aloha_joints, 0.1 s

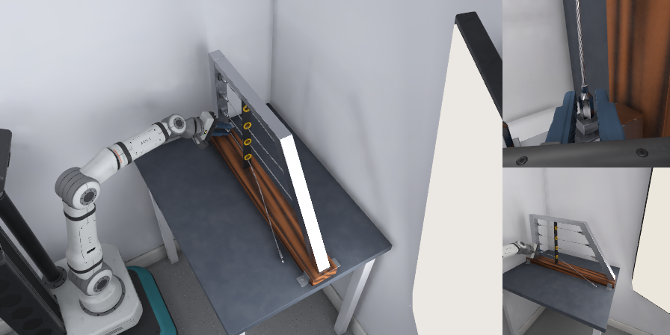R joints -22 7 96 -45 27 143, 675 175 102, 86 1 -50, -50 -1 -86, 18. Torso joints 56. Base. Camera 194 -910 1322, 30 56 -77, 88 -48 -1
[-0.391, 0.123, 1.667, -0.792, 0.468, 2.498, 0.17, 0.056, 0.000, 0.000, 0.000]

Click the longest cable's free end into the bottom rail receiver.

[-0.398, 0.070, 1.695, -0.751, 0.496, 2.460, 0.37, 0.056, 0.000, 0.000, 0.000]
